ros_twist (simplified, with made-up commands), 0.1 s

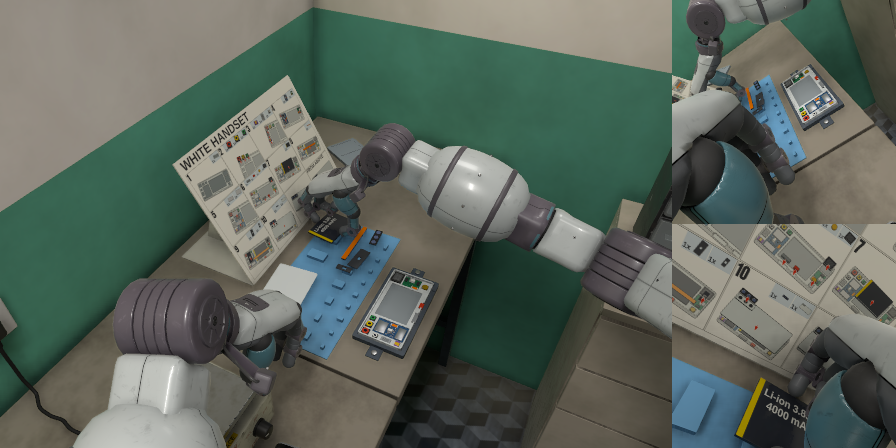R 789 -619 17, 0 0 -100, 99 -12 0, 34, tips 23 21 139, 23 95 140, 9 54 93. L 641 -190 154, 0 0 -100, -2 100 0, 30, tips 21 -33 153, 30 -83 155, 6 -83 154. Base. Camera 368 145 786, 35 -66 -66, -88 -47 0

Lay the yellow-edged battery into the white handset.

right_twist: {linear: {x: 0.000, y: 0.000, z: 0.000}, angular: {x: 0.00, y: 0.00, z: 0.00}}
right_gripper: {position: 0.028}
right_thumb: {thumb_x: 0.000, thumb_y: 0.010, thumb_z: 0.000}
right_index: {index_x: 0.000, index_y: -0.010, index_z: 0.000}
right_middle: {middle_x: 0.008, middle_y: -0.001, middle_z: -0.027}
left_twist: {linear: {x: 0.000, y: 0.000, z: 0.000}, angular: {x: 0.00, y: 0.00, z: 0.00}}
left_gripper: {position: 0.030}
left_thumb: {thumb_x: 0.000, thumb_y: 0.000, thumb_z: 0.000}
left_index: {index_x: 0.000, index_y: 0.000, index_z: 0.000}
left_middle: {middle_x: 0.000, middle_y: 0.000, middle_z: 0.000}
cmd_vel: {linear: {x: 0.000, y: 0.000}, angular: {z: 0.00}}
